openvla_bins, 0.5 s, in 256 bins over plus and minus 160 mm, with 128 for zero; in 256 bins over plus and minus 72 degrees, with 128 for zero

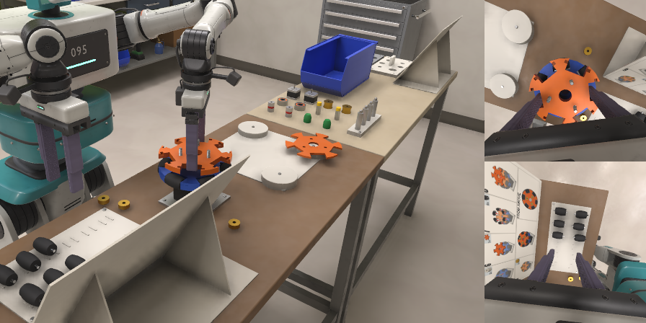R -333 33 873, -6 87 48, -83 -31 46, 55. L -110 -21 1111, -6 87 48, -5 48 -88, 115. Base. Camera 1520, 6 -87 -48

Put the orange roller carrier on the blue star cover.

128 128 128 128 128 128 109 128 134 131 128 129 128 255 128 128 128
